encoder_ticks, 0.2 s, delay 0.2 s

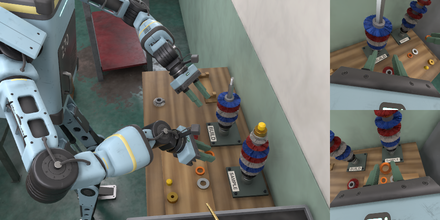R joints 60 61 -77 107 17 -39 -115, 539 -303 152, 77 15 -62, 19 -98 0, 32. L joints 65 15 -79 90 22 -50 -133, 542 -69 166, 63 -48 -62, -60 -80 1, 43. Torso joints 508. Base. Camera 412 -938 971, -1 71 -70, 100 -1 -2
2730,2746,1171,3266,2247,1608,735,32,2792,2223,1151,3070,2297,1483,537,43,508,0,0,2048

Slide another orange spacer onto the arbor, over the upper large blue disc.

2891,2686,1133,3269,2459,1582,554,0,2724,2226,1087,3022,2253,1625,502,43,508,0,0,2048
